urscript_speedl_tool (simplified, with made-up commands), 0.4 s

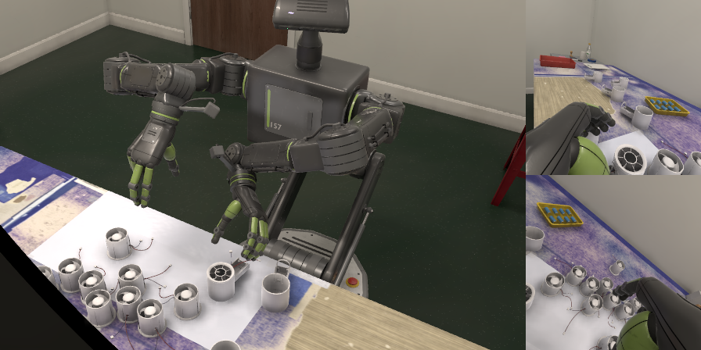R -205 719 919, 0 100 0, -49 0 -87, 96, tips 15 -12 123, 23 106 124, 6 106 125, -10 40 66, -21 39 60. L -51 836 864, -43 61 -67, -74 19 65, 79, tips 15 0 124, 21 -94 125, 4 -93 125, -12 -95 122, -28 -95 107. Camera 941, 1 60 80, 100 -2 0

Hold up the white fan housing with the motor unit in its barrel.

right: speedl(in_tool([0.000, 0.000, 0.000, 0.00, 0.00, 0.00]), a=5)
right: rq_move(0)
right: set_thumb([0.000, 0.000, 0.000])
right: set_index([0.000, 0.000, 0.000])
right: set_middle([0.000, 0.000, 0.000])
right: set_ring([0.000, 0.000, 0.000])
right: set_little([0.000, 0.000, 0.000])
left: speedl(in_tool([-0.015, 0.004, 0.034, 0.09, 0.08, -0.16]), a=5)
left: rq_move(45)
left: set_thumb([0.000, 0.000, 0.000])
left: set_index([0.000, 0.000, 0.000])
left: set_middle([0.000, 0.000, 0.000])
left: set_ring([0.000, 0.000, 0.000])
left: set_little([0.000, 0.000, 0.000])
